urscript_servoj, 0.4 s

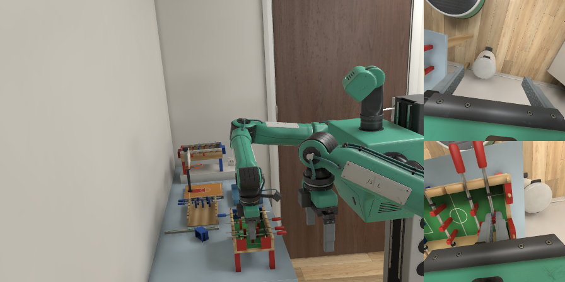R joints 100 5 -99 94 -81 81 -89, 510 100 883, 1 0 -100, 6 100 0, 6. L joints 158 80 -129 120 113 -109 40, 395 436 1071, 0 0 -100, 0 100 0, 110. Torso joints 523. Base. Camera 665 1196 1550, -4 -96 -28, -99 7 -9
servoj([1.7393, 0.0894, -1.7324, 1.6325, -1.4219, 1.4145, -1.5593]) # right
rq_move(240) # right
servoj([2.7489, 1.4028, -2.2530, 2.0936, 1.9683, -1.9031, 0.6947]) # left
rq_move(0) # left
set_torso([0.523])
set_base([0.000, 0.000, 0.0000])

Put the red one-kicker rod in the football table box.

servoj([1.7373, 0.0894, -1.7364, 1.6333, -1.4263, 1.4134, -1.5591]) # right
rq_move(199) # right
set_base([0.000, 0.000, 0.0003])
